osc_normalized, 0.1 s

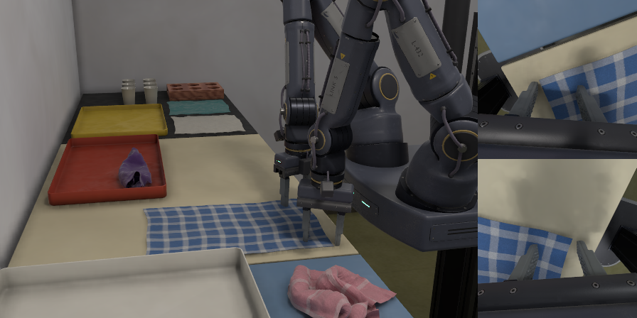R 295 -95 13, 3 1 -100, -93 -36 -3, 56. L 303 122 13, 2 -1 -100, 90 -42 3, 56. Base. Camera 678 1104 528, -19 -93 -31, -98 20 0

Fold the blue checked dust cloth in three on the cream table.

[0.033, 0.013, 0.000, 0.000, 0.000, 0.000, 0.71, 0.030, -0.015, 0.000, 0.000, -0.005, 0.007, 0.71, 0.000, 0.000, 0.000]
